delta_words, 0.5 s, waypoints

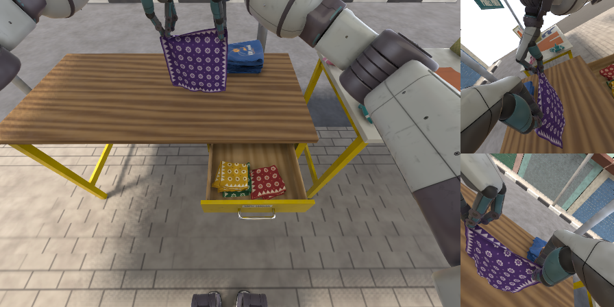R -37 305 745, 0 100 1, -10 -1 99, 0, tips 19 49 154, 28 63 155, 6 61 153. L -236 293 738, 0 100 1, -94 0 -35, 0, tips 17 -48 153, 28 -63 155, 6 -66 155. Base. Head 0 56. Camera 1406, 0 83 56, 100 0 0

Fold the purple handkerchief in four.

R left 2 down 13 away 46 tipaway 3 ccw 1t505530488i501479491m501492496 L left 4 down 13 away 40 tipaway 2 ccw 3 tipleft 1t508471488i501521491m501511495 B500500500 E500500
